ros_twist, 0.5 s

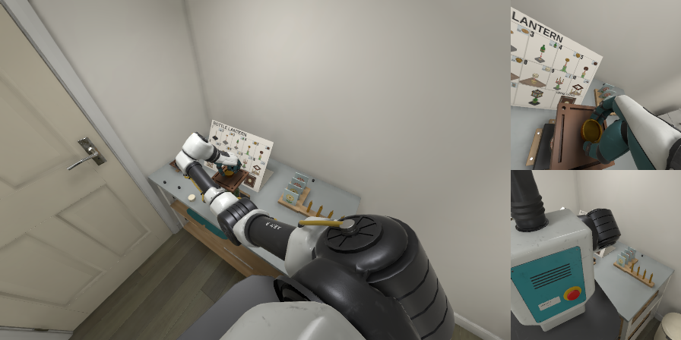R 547 -334 974, 0 0 -100, -22 -98 0, 38, tips 15 18 124, 25 72 125, 6 71 125, -10 42 56, -22 42 51. Base. Head -41 46. Camera 52 -56 1559, 52 -46 -72, -66 -75 0

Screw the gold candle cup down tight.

twist: {linear: {x: 0.000, y: 0.001, z: -0.001}, angular: {x: 0.00, y: 0.00, z: -0.59}}
gripper: {position: 0.023}
thumb: {thumb_x: 0.000, thumb_y: 0.000, thumb_z: 0.000}
index: {index_x: 0.000, index_y: 0.000, index_z: 0.000}
middle: {middle_x: 0.000, middle_y: 0.000, middle_z: 0.000}
ring: {ring_x: 0.000, ring_y: 0.000, ring_z: 0.000}
little: {little_x: 0.000, little_y: 0.000, little_z: 0.000}
cmd_vel: {linear: {x: 0.000, y: 0.000}, angular: {z: 0.000}}
head: {pan: 0.00, tilt: 0.00}
